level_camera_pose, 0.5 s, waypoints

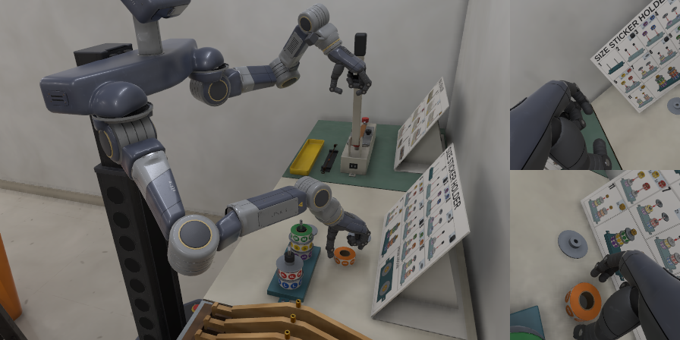R 203 658 832, 0 100 0, 91 0 41, 72, tips 15 3 124, 24 90 125, 7 90 125, -10 40 66, -22 39 59. L 253 328 1103, 0 100 0, -90 0 44, 23, tips 17 -21 107, 17 -74 108, 6 -43 74, -10 -40 66, -21 -39 59. Base. Camera 697, -2 45 89, 100 5 0
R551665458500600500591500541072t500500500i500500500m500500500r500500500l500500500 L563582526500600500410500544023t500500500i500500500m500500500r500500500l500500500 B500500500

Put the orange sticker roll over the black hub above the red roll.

R551669458500600500591500541056t500508500i500491500m500490500r500500499 Li500499500r500500499l500500499 B501499500
